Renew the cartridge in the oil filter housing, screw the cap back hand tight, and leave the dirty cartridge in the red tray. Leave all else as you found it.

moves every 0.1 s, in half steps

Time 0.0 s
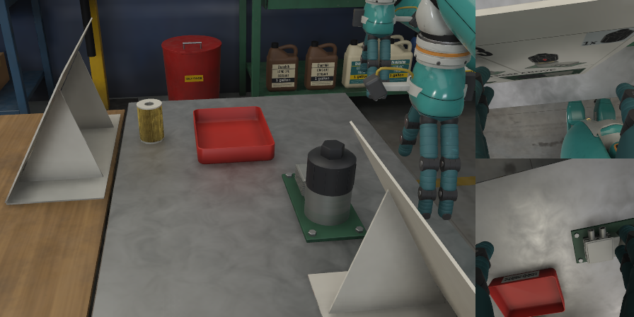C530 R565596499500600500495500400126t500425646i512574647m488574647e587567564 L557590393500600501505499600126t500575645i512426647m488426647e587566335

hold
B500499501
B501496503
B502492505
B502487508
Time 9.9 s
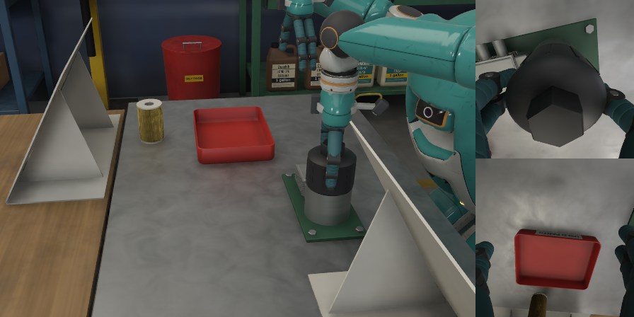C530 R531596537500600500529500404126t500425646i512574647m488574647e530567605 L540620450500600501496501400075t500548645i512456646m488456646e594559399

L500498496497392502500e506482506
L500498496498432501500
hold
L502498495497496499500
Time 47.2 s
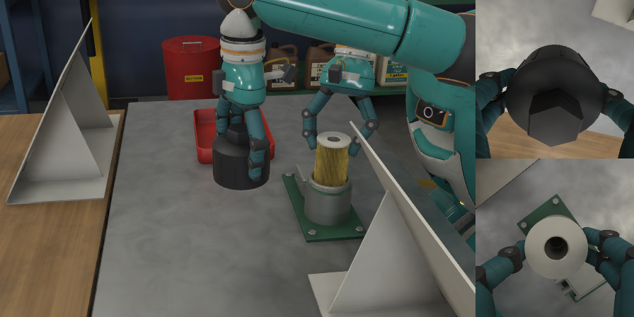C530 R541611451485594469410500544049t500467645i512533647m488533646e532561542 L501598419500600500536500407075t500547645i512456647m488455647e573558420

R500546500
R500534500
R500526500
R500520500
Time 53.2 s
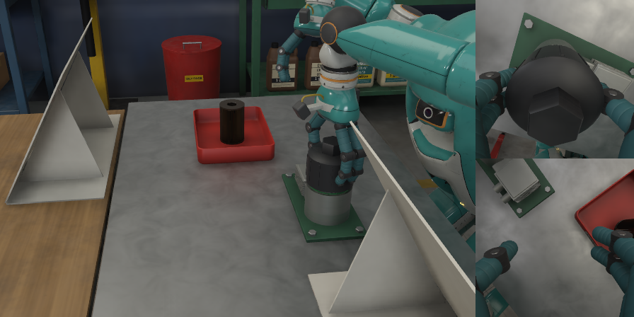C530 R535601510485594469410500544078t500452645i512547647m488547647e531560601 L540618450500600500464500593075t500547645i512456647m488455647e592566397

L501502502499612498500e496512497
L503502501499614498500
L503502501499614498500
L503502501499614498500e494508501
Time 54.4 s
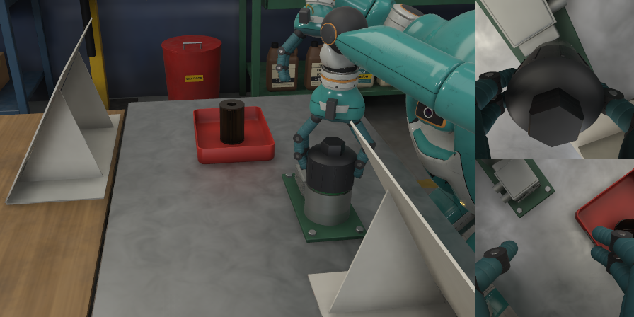C530 R535601510485594469410500544078t500452645i512547647m488547647e531560601 L541618450500600500587500451075t500547645i512456647m488455647e589574397

L499502498
L499502498500504500500
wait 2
Lt500473496i500521497m500522497
Lt500491500i500507500m500508500
L499504498500498500500t500501500i500499500m500499500
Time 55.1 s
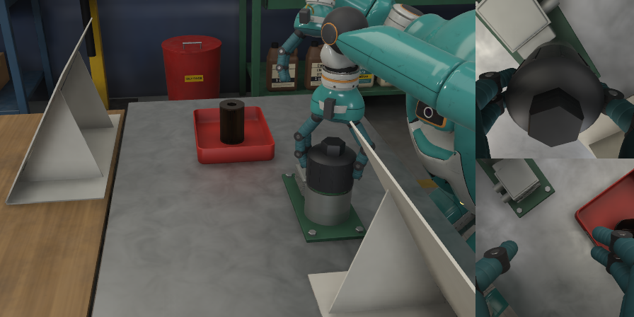C530 R535601510485594469410500544078t500452645i512547647m488547647e531559601 L541618450500600500585500447075t500547645i512456647m488454647e589574397

L499504498500494500500t500502500i500498500m500498500
L499502498500476500500t500503500i500497500m500497500
L499502498500452500500t500503500i500496500m500496500
L499500498500424500500t500505500i500494500m500495500
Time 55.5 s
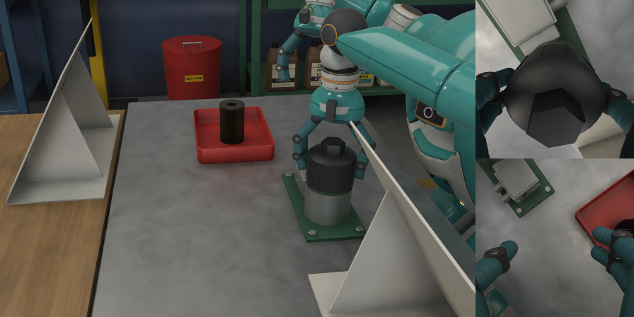C530 R535601510485594469410500544078t500452645i512547647m488547647e531559601 L540619450500600500593500462082t500551645i512452647m488451647e589574396

L500500500500402500500t500503500m500497500
L500500500498392501500t500501500i500497500e504484503
L500500500498390501500
L500498500501392502500
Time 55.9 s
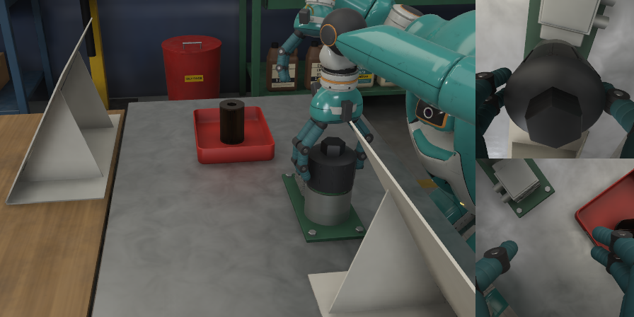C530 R535601510485594469410500544078t500452645i512547647m488547647e531560601 L540619450500600499593500537088t500553645i512448647m488448647e590571397

L500498500501392502500
L500500500500390500500e505484502
L500500500500388500500
L500500500499390503500
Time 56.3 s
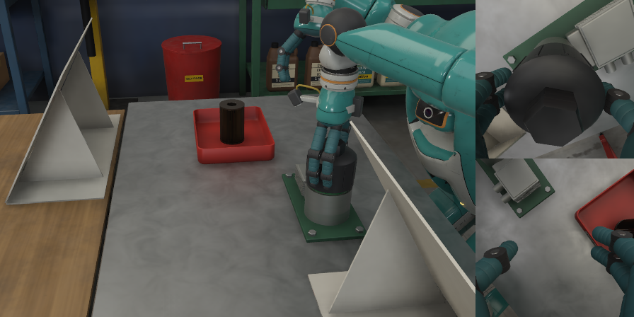C530 R535601510485594469410500544078t500452645i512547647m488547647e531560601 L540619450500600500537500593088t500553645i512448647m488448647e591569397

L500500500499390503500
L499500498501392502500e505486502
L499500498501390502500
L500500500500390500500
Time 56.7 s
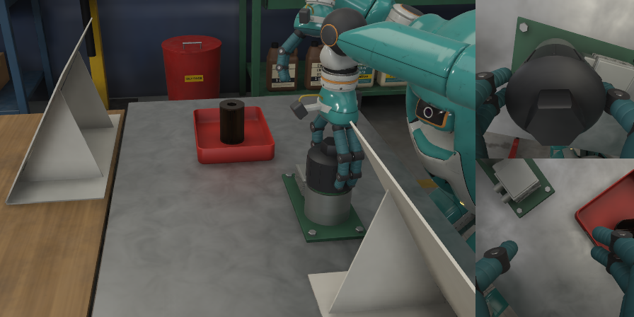C530 R535601510485594469410500544078t500452645i512547647m488547647e531559601 L540619450500600500458500591088t500553645i512448647m488448647e592566397

L501500502500390500500
L500500500500390500500e505484504
L500500500501390502500
L500498500499390503500
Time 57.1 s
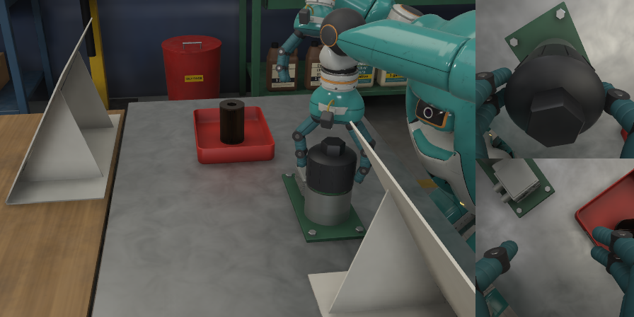C530 R535601510485594469410500544078t500452645i512547647m488547647e531560601 L540619450500600500405500532088t500553645i512448647m488448647e592564398

L500500500498390501500
L500500500500390500500e501486506
L500500500501390502500
L500500500501390502500
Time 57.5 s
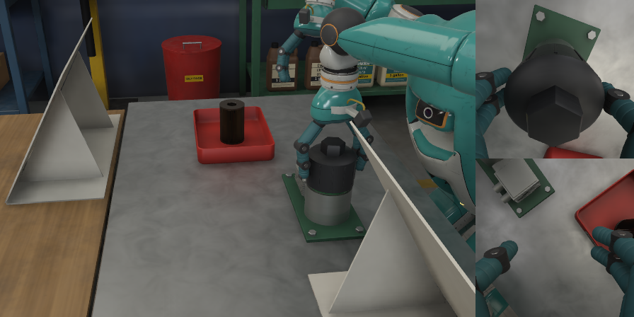C530 R535601510485594469410500544078t500452645i512547647m488547647e531560601 L540619450500600500411500454088t500553645i512448647m488448647e593561399

L500500500500398500500
L499500498500434500500e502490503
hold
hold
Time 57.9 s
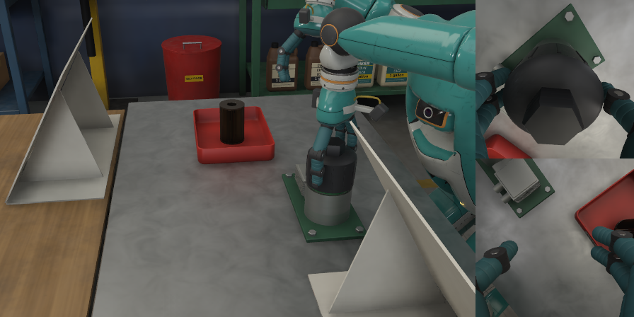C530 R535601510485594469410500544078t500452645i512547647m488547647e531559601 L540619450500600500444500417088t500553645i512448647m488448647e594560399

hold
Lt500494500i500508500m500508500
Li500511500m500511500
Lm500505500
L500500500t500501500i500499500m500499500
